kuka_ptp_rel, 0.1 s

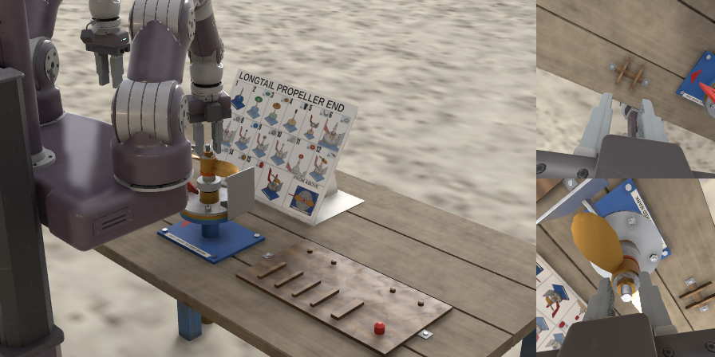R joints -38 43 20 77 1 39 149, 429 100 218, 0 1 -100, -93 38 1, 30. L joints 33 32 3 105 0 40 -18, 401 414 307, 0 0 -100, 26 -97 0, 30. Torso joints 858. Base. Camera -705 -1216 945, 64 64 -42, 71 -71 0

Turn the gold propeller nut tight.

R: PTP_REL {A1 0.04, A2 0.23, A3 -0.13, A4 -0.32, A5 0.02, A6 0.40, A7 -6.25}
